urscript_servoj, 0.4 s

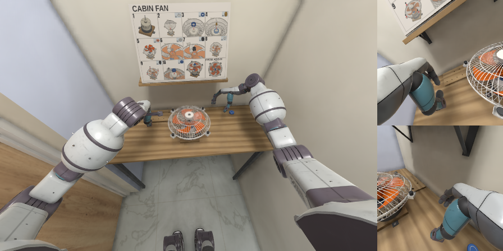R joints 49 29 -13 72 69 -81 -19, 773 -281 135, -25 36 -90, 85 53 -2, 85, tips 21 8 153, 33 113 155, 9 113 154. L joints 41 39 -38 128 14 -92 56, 616 164 215, 14 0 -99, -98 -13 -14, 7, tips 24 -39 133, 26 -78 135, 9 -55 93. Torso joints 540. Base. Head -5 51. Camera 141 -7 732, 62 -6 -78, -9 -100 0
servoj([0.8626, 0.5095, -0.2345, 1.2523, 1.2116, -1.4192, -0.3304]) # right
rq_move(74) # right
set_thumb([0.021, 0.008, 0.153]) # right
set_index([0.033, 0.113, 0.155]) # right
set_middle([0.009, 0.113, 0.154]) # right
servoj([0.7093, 0.6872, -0.6591, 2.2345, 0.2450, -1.6112, 0.9741]) # left
rq_move(240) # left
set_thumb([0.024, -0.039, 0.133]) # left
set_index([0.026, -0.078, 0.135]) # left
set_middle([0.009, -0.055, 0.093]) # left
set_torso([0.540])
set_base([0.000, 0.000, 0.0000])
set_head([-0.0900, 0.8943])

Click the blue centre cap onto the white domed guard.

servoj([0.8405, 0.5541, -0.2544, 1.2638, 1.0711, -1.2957, -0.3441]) # right
rq_move(139) # right
set_thumb([0.021, 0.023, 0.153]) # right
set_index([0.033, 0.095, 0.155]) # right
set_middle([0.009, 0.095, 0.154]) # right
set_index([0.026, -0.079, 0.136]) # left
set_base([0.000, 0.000, -0.0003])
set_head([-0.0890, 0.8943])
